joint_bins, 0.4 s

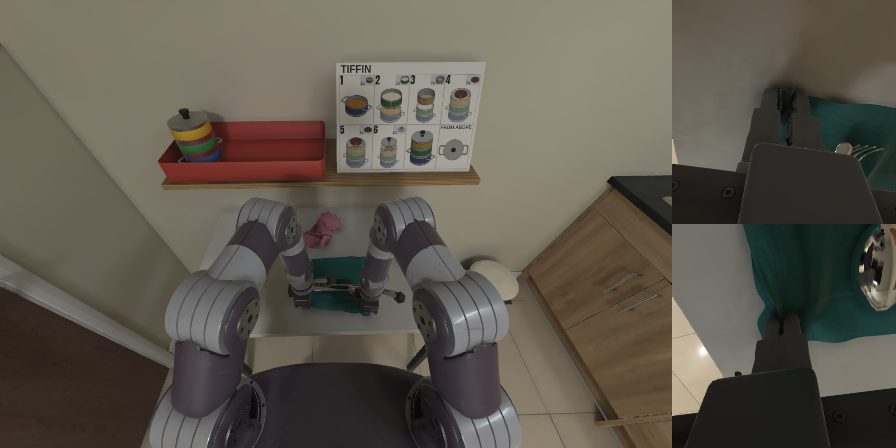R joints -15 40 38 97 0 4 -72, 371 -103 13, 1 0 -100, 100 -6 1, 2. L joints -15 41 38 93 -1 9 106, 390 101 13, 0 0 -100, 100 0 0, 12. Torso joints 709. Base. Head 0 48. Camera 20 0 833, 67 0 -74, 0 -100 0

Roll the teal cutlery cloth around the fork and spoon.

128 128 128 128 128 128 128 0 130 132 124 123 131 134 123 16 128 128 128 128 128 128
